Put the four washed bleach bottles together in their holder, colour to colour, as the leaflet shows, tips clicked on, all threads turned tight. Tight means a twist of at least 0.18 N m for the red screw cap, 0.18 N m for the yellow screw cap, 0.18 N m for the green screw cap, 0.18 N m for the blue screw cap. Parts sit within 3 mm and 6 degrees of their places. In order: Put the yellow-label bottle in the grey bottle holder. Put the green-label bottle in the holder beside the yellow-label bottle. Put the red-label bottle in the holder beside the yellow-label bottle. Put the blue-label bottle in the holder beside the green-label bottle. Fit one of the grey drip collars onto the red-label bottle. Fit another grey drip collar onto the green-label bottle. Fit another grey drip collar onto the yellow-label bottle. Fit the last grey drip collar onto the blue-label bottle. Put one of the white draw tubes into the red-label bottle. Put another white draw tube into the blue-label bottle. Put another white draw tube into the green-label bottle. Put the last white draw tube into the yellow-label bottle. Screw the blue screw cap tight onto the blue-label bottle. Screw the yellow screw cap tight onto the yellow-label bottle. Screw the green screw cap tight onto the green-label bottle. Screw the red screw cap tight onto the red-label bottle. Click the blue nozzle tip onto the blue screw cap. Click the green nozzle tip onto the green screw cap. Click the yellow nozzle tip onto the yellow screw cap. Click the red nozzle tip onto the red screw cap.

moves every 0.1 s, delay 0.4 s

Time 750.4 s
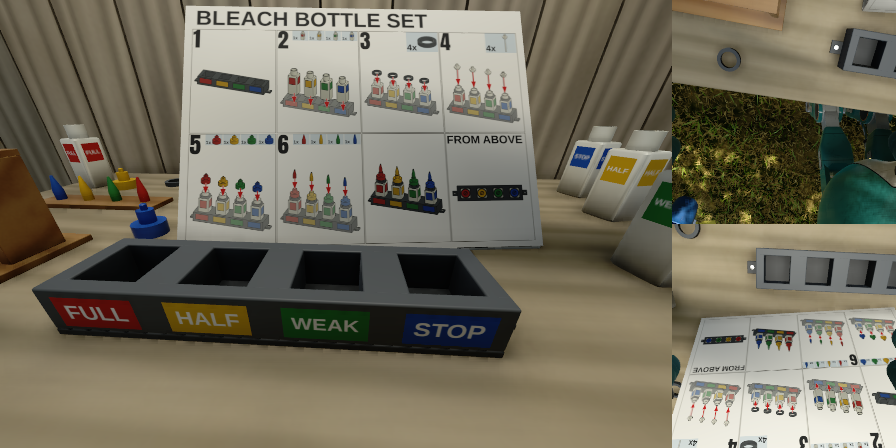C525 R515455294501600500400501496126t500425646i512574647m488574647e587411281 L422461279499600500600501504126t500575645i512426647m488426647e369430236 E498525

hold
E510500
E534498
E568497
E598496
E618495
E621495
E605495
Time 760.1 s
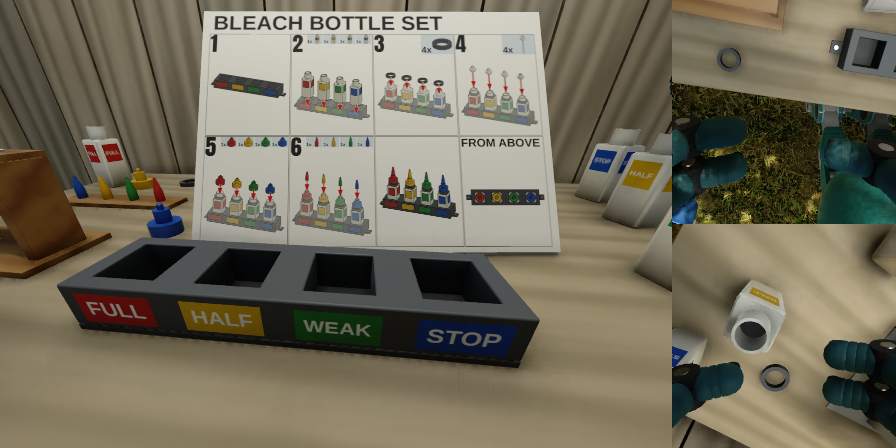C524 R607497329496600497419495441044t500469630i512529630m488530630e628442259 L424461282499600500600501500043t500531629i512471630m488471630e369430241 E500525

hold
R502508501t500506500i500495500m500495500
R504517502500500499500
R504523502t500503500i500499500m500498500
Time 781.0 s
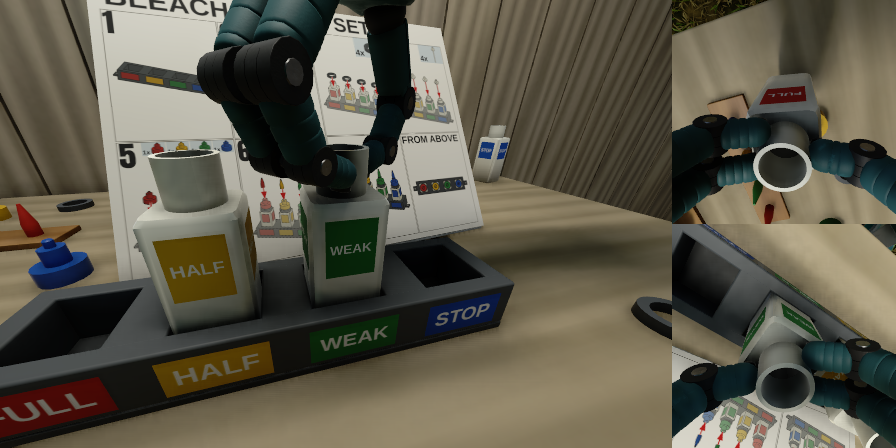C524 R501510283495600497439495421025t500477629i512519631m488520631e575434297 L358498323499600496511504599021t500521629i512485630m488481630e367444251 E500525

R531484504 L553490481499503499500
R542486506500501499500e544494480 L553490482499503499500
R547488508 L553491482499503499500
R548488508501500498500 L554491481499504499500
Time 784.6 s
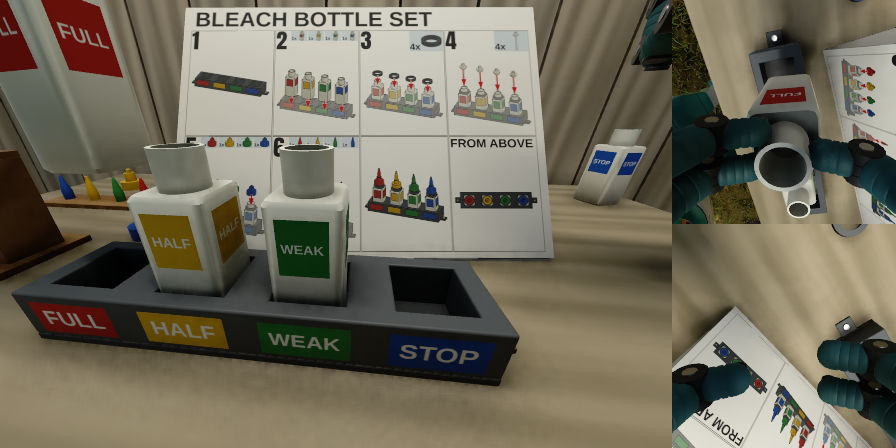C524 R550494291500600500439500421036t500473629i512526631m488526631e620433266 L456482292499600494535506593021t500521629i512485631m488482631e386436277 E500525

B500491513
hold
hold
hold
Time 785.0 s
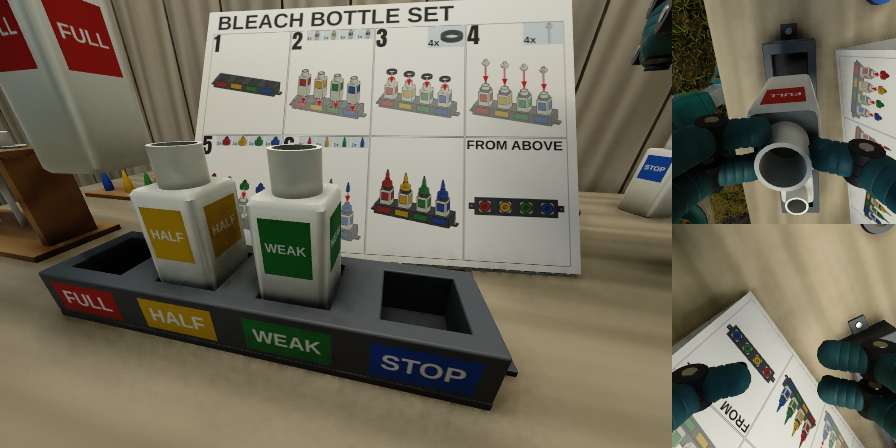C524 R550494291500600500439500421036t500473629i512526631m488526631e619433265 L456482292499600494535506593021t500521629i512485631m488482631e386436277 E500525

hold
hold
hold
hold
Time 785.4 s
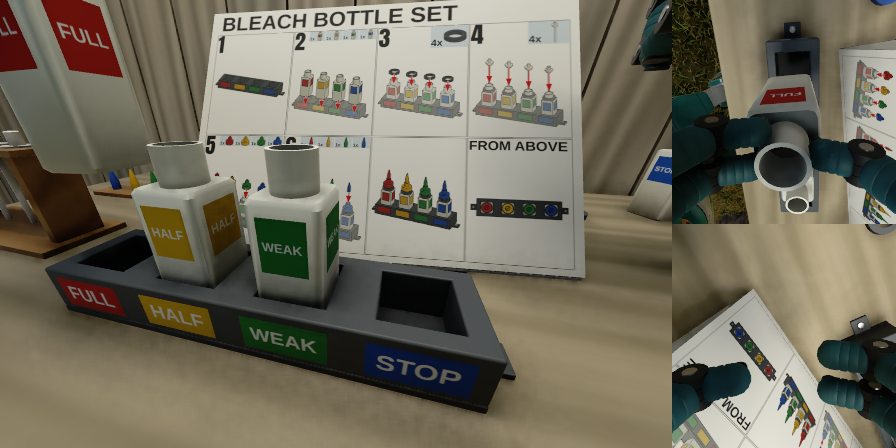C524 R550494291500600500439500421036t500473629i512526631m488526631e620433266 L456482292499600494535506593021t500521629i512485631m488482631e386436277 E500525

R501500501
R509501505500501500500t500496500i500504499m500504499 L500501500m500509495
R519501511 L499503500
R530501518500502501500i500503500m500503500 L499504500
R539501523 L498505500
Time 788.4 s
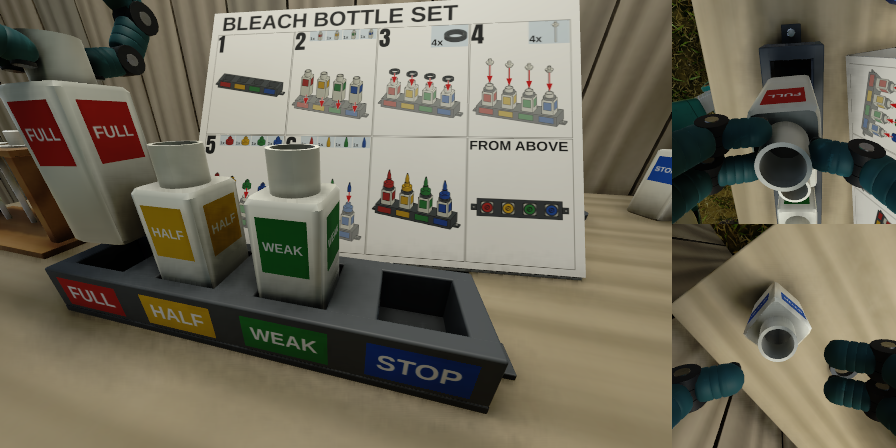C524 R626498336497600497429496430040t500471629i512528631m488528631e626444263 L455495292499600495536505593020t500521629i512485631m488482630e384442277 E500525

R500517501t500503500m500495500 L499513500500501500500
R500509500t500503500i500495500m500495500 L500514500
Rt500503500i500495500m500495500 L500513500
Ri500495500m500495500 L500508500
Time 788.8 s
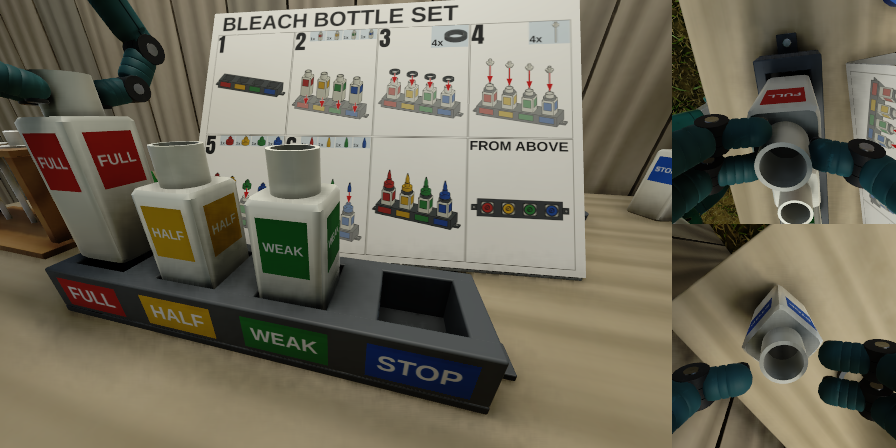C524 R627508337497600497429496430034t500474629i512525630m488525630e626446264 L454500293498600494541506591020t500521629i512485631m488482630e384445277 E500525

Rt500503500i500495500m500495500 L500503500
Rt500500499i500499500m500499500 Lt500493498i500505498m500509494
Rt500503498i500498498m500498498
Rt500506496i500496497m500496497
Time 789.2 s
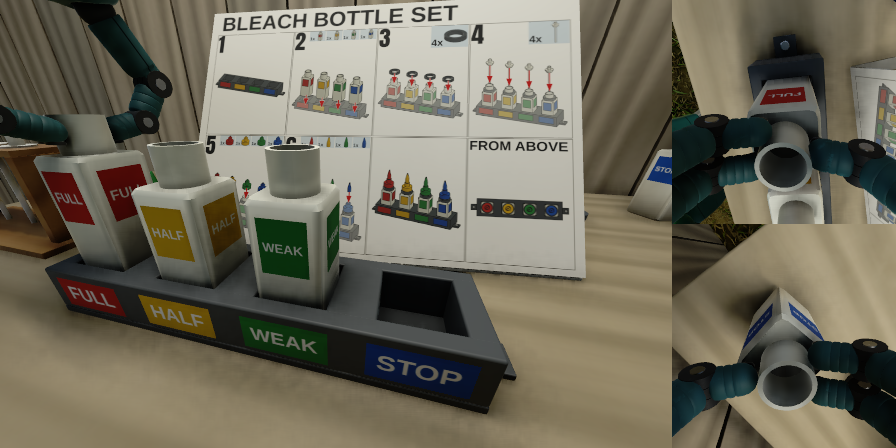C524 R627511337497600497429496430024t500478629i512519630m488519631e626447264 L454506293498600494541506591020t500521629i512485630m488482630e384447278 E500525

Rt500507497i500495497m500495497
R500500499t500508498i500494498m500494498 L500500500
R497497497500501500500t500507498 L500504500
R492493494i500493498m500493498 L500507500t500495498i500503499m500507497
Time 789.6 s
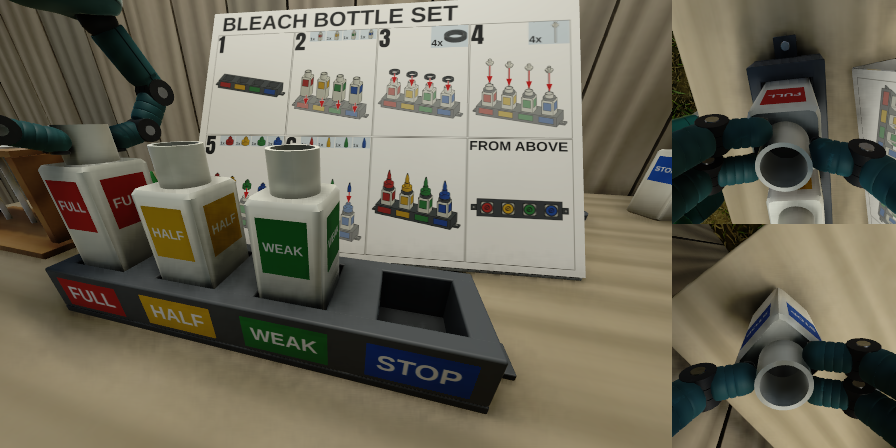C524 R627511337497600497429496430023t500478628i512518630m488518630e626447264 L454506293498600494541506591021t500521630i512486630m488482630e384447278 E500525

R481490485500502501500i500493497m500493497 L500507499t500498499i500501499m500502499
R471490476500502501500 L500505499t500501500i500499500m500499500
R463490470500502500500 L500503500t500502500i500498500m500498500
R459491467500503500500 L499501500t500501500i500499500m500500499
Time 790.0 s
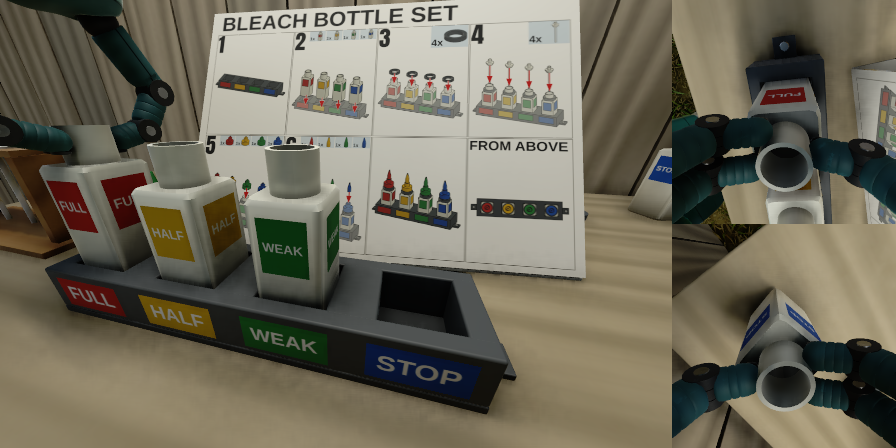C524 R626510336497600497428496430022t500479629i512518630m488518631e626446263 L454507293497600494541506591021t500521630i512486631m488482630e383448278 E500525

R458490466499503501500 L499496500500499500500t500501500i500499500m500499500
R459489465499502501500 L499490500t500506500i500491500m500494500
R460489465499502501500 L495488500500496500500t500515502i500482502m500483504
R460489466499503501500 L489489500500492500500t500512503m500486504
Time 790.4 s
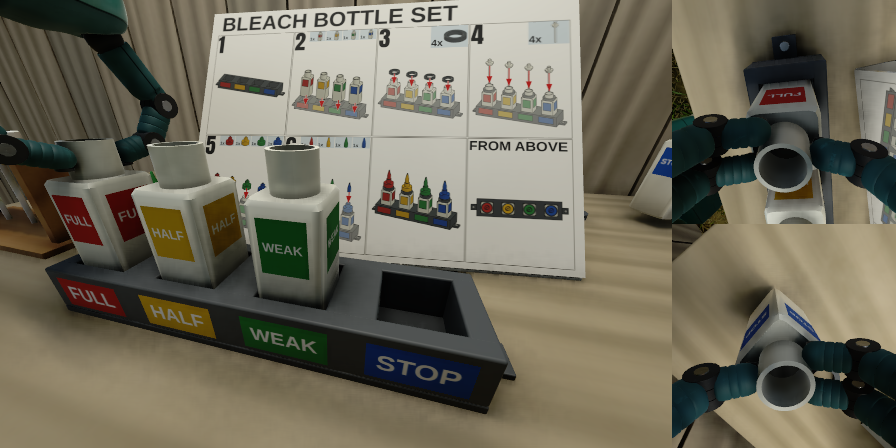C524 R612506325497600498426496432022t500479629i512518631m488518631e631443253 L454509293498600494541506591024t500523630i512484631m488480630e383448278 E500525

R458488466499503501500 L476495499501487501500t500507502i500489502m500492502e483492477
R457489467499503501500 L464503498501483501500t500501501e476494466
R456489468 L458507497501482500500t500499500
R455490470500502500500e495492509 L458507497501482500500
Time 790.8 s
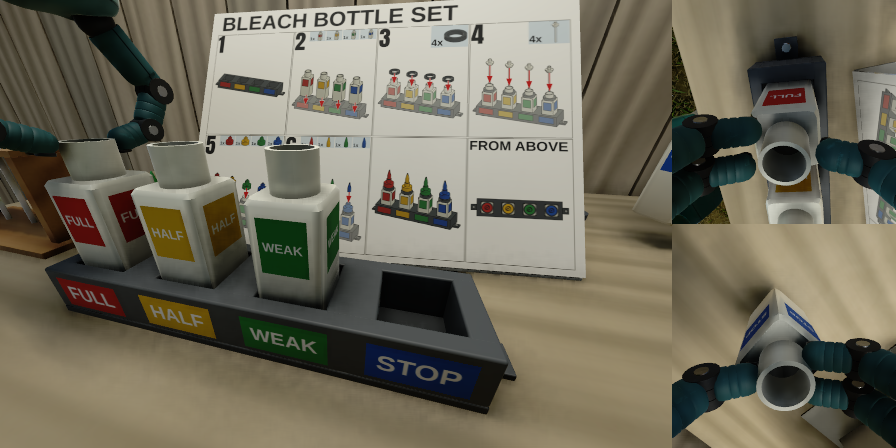C524 R595501310497600498424496435022t500479629i512518631m488518631e632442246 L452505293498600494537506593043t500532631i512473632m488470632e381446275 E500525

R454492473499503500500e492489516 L460507497501483501500
R452494476499504501500 L461509497501482501500
R450496480499504501500 L462510499501482500500
R448497483499504501500 L463509501501482500500
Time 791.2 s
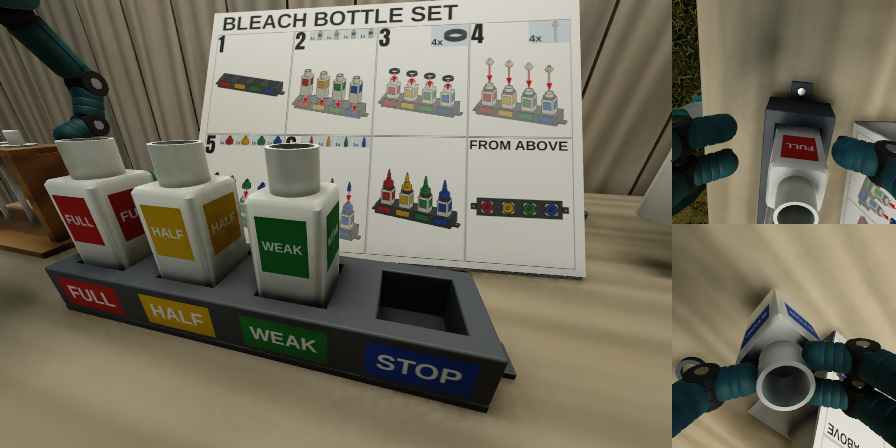C524 R576496296496600498421496438022t500479629i512518631m488518631e632439246 L437506292499600495513505599052t500535632i512466633m488466633e371444259 E500525

R447499486499503501500 L464510503501482500500
R447500488500503501500 L466511504501482500500
R447501489500503501500e457486542 L466511505500483501500
R446501490500503501500e451484539 L465512507500482501500
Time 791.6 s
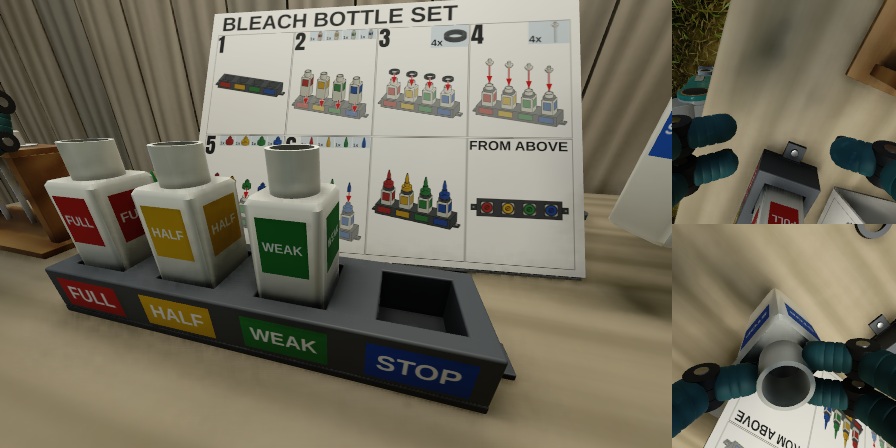C524 R555494286496600498418496443022t500479629i512518631m488518631e624435260 L420510291500600497486503599052t500535632i512466633m488466633e365443243 E500525

R447501491500503501500e450486534 L463514508501483500500
R451502492499503501500e450491529 L463514508501484500500
R465505494499503500500e463495520 L469512506501488500500
R480508497500502501500 L478509505501493500500
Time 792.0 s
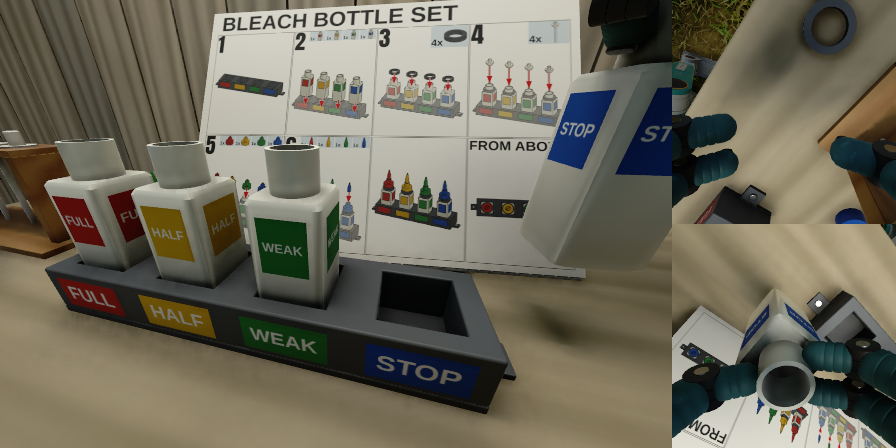C524 R529494281496600498416496447022t500479629i512518631m488518631e605429279 L404515294500600497457503590052t500535632i512466633m488466633e364442235 E500525

R493506499 L489506502
R499502499 L497501501500499501500
hold
hold
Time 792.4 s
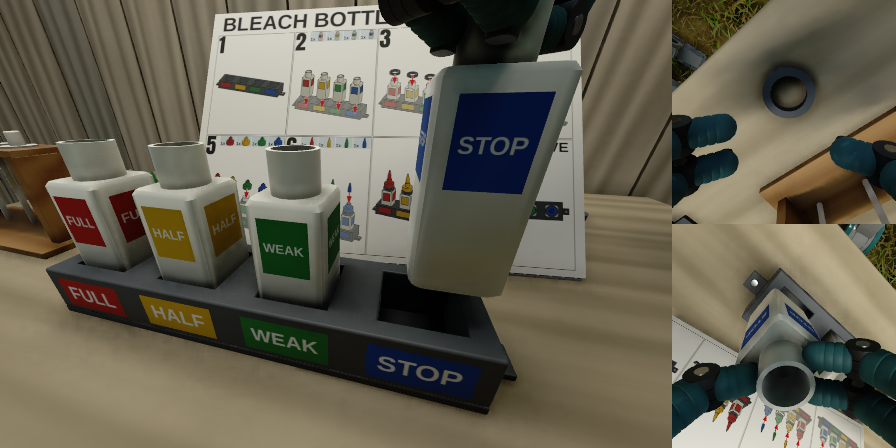C524 R514496278496600498414495450021t500479629i512518631m488518631e589426288 L391520296502600498442502582052t500535632i512466633m488466633e364442231 E500525

R501503502500504500500 L502509498
R502507503501507500500t500506498 L504519496
R502510502501505500500t500505498i500495497 L504527495
R501513501500503500500 L503530495t500496497i500504497m500504497
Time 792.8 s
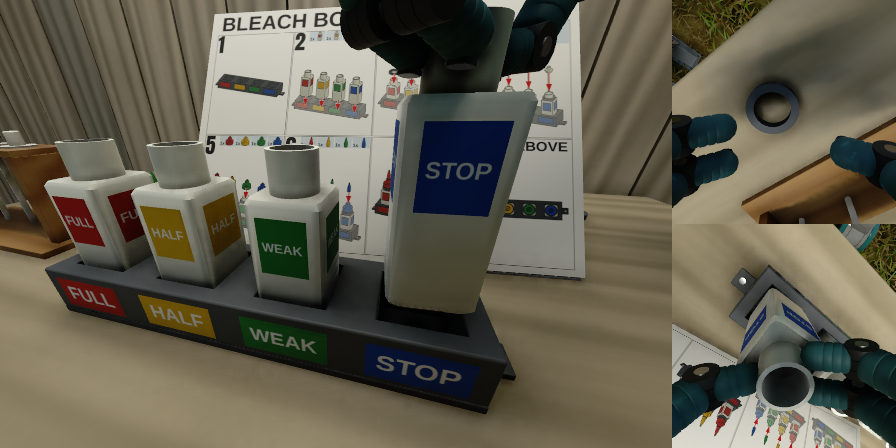C524 R513497278495600498414494450021t500479629i512517630m488518631e589426288 L389521297501600498441502581052t500535632i512466633m488466633e363442232 E500525

R500516501i500495498 L502527497t500495497i500505497m500505497
R500517500m500494497 L501521499i500505498
R500512500t500505498 L501511500i500505499m500505499
Li500505500m500505500
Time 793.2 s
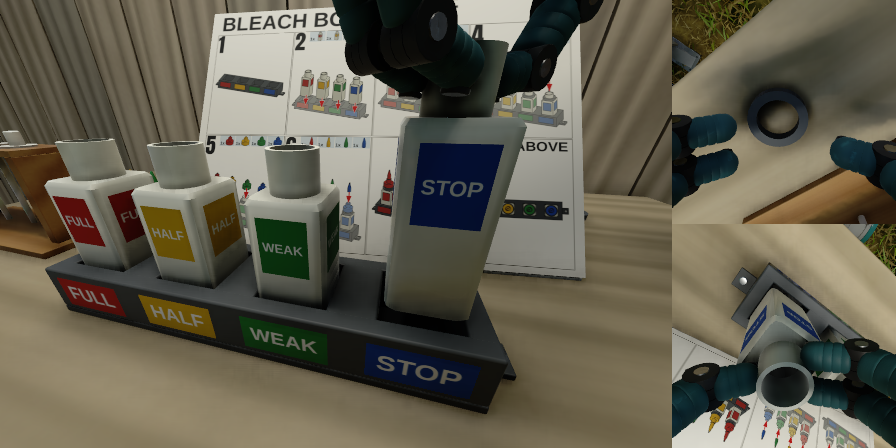C524 R513500279495600499410495456021t500479629i512517630m488518631e589428289 L391530295501600498441502581052t500535632i512466633m488466633e363444234 E500525

Ri500496498 L500501499t500493501i500505500m500505500
Lt500499500i500505500m500499500
Lt500499500i500501500m500501500
Lt500498499i500502499m500503499
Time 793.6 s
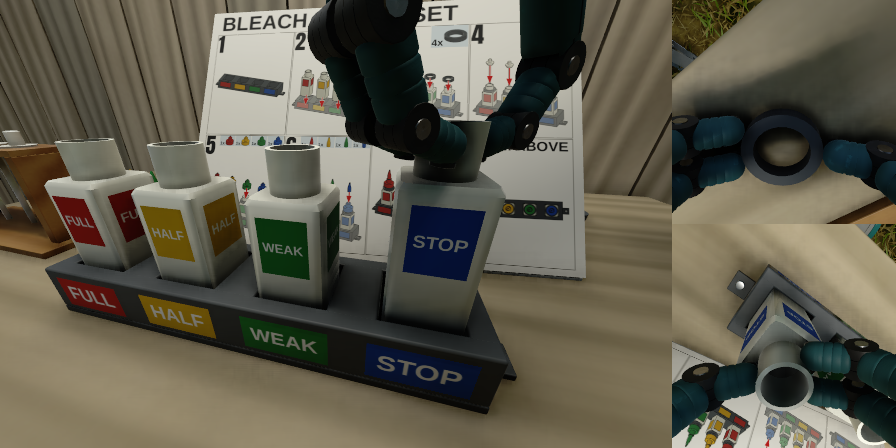C524 R513506279495600499410495457021t500479629i512517630m488518631e588431291 L391537295501600498441502581041t500530629i512473630m488473630e363445236 E500525

Lt500495499i500503499m500505499
Lt500494498i500504498m500506498
R500500500
R500504500 L500500499t500493499i500505499
